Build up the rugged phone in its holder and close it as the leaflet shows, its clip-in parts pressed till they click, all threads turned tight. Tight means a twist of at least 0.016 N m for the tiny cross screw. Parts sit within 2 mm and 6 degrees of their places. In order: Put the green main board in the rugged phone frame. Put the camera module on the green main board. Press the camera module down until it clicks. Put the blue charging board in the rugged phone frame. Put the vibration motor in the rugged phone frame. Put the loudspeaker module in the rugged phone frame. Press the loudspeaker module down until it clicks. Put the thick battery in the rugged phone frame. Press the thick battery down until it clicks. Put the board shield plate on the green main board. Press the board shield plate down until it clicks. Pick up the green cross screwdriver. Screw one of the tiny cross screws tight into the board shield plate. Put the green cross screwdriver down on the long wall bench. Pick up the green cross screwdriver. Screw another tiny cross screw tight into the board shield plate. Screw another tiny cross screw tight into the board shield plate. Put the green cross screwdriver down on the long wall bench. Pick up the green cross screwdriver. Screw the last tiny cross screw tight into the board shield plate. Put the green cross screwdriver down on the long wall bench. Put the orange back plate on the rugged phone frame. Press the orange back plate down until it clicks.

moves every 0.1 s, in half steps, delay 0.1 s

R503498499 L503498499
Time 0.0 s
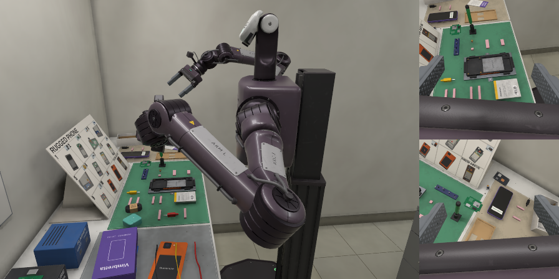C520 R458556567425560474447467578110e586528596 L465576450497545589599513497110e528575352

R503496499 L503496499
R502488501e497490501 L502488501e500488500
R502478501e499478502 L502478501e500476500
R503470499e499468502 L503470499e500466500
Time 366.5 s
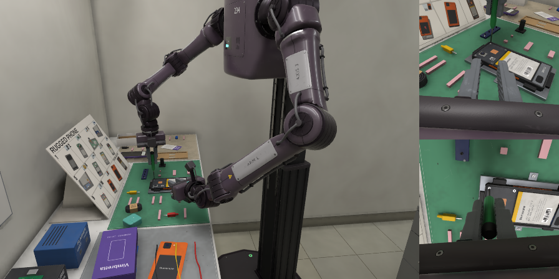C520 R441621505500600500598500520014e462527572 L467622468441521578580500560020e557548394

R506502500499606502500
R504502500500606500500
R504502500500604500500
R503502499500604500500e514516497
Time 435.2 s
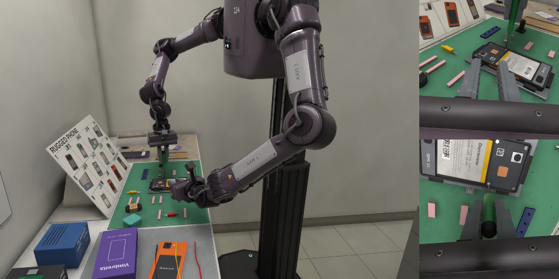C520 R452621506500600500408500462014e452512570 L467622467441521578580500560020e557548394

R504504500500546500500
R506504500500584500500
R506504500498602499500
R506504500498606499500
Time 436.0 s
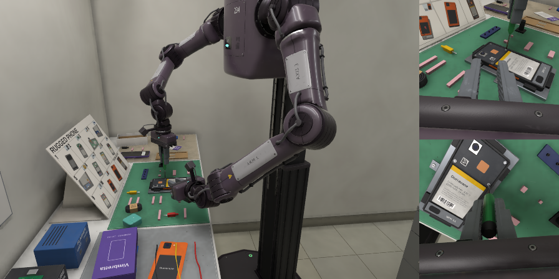C520 R453621506500600500442500581014e458520573 L467622468441521578580500560020e557548394

R504504495500606500500
R502504494500606500500
R501504496498604499500
R501504496497604501500
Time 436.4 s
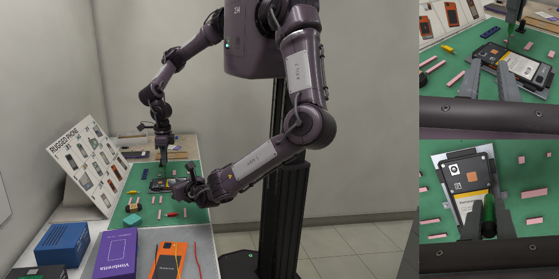C520 R453621505500600501519499598014e461524573 L467622467441521578580500560020e556548394

R501504498497604501500
R499504497497604501500
R499504497497606501500
R496504499498606499500
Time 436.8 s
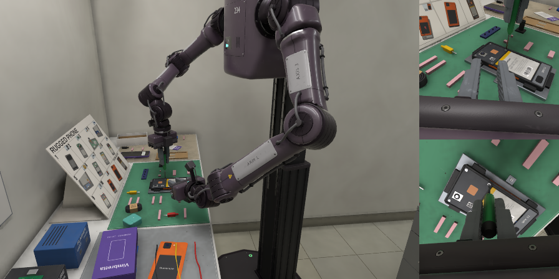C520 R453621505500600500584500554014e464529574 L467622468441521578580500560020e556548394

R496504499498604499500
R498504499499604502500e513514500
R497504501499606502500
R497504501499606502500
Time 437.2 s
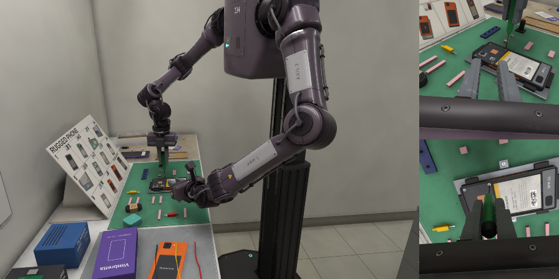C520 R453621505500600500597500477014e468532574 L467622467441521578580500560020e556548394

R497504501499604502500
R499504504499604502500
R500504504499604502500
R500502504499598502500
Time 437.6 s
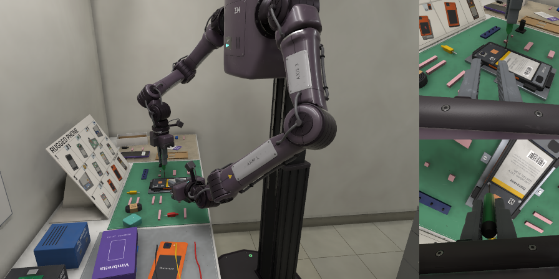C520 R452621505500600500551500414014e472536575 L467622467441521578580500560020e556548394

R499496504500560500500e502502501
R499488502500512500500e485486501
R501488498500460500500e477478500
R503494497500418500500e475478497
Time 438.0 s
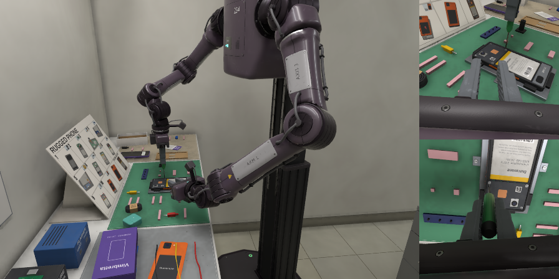C520 R452620505500600500539500408014e471535575 L466622467441521578580500560020e556548394

R503496497500402500500
R503496497500400500500
R503496499500400500500
R504496500500400500500
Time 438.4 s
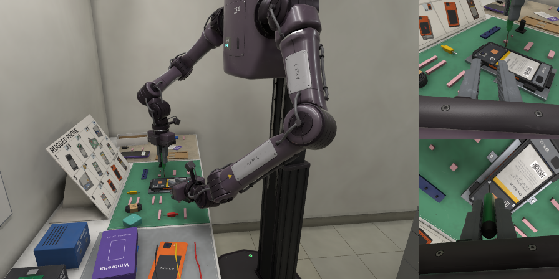C520 R452619505500600500592500461014e467531575 L467622467441521578580500560020e557548394

R504498500500400500500
R504498501500398500500
R506496502499398502500
R506496500499400502500
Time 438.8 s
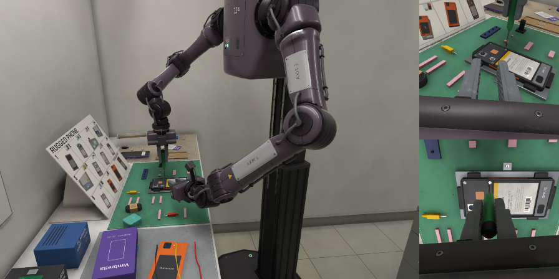C520 R453619505500600500593500538014e464527575 L466622467441521578580500560020e557548394

R504498501500400500500
R504498501502400501500e481480493
R502496501500400500500
R504496501500398500500
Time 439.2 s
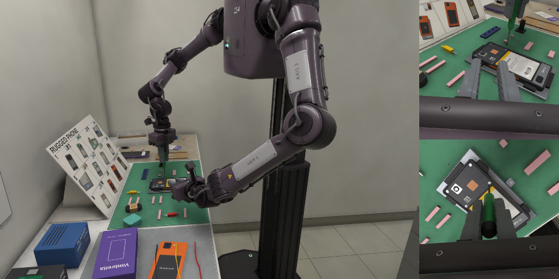C520 R453619505500600500540500592014e460523574 L466622468441521578580500560020e557548394

R503498503500400500500
R505498504499400502500
R504498506499398502500
R500496504500398500500
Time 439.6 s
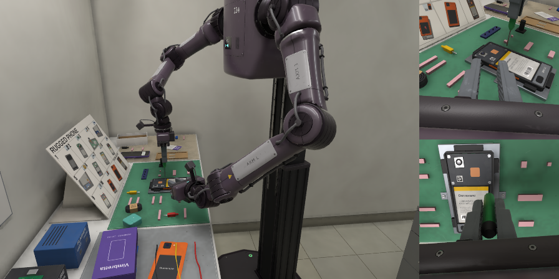C520 R454618505499600500473500596014e459521574 L466622468441521578580500560020e557548394

R499496504500400500500
R499498502500400500500
R499498502500400500500
R499496502500400500500
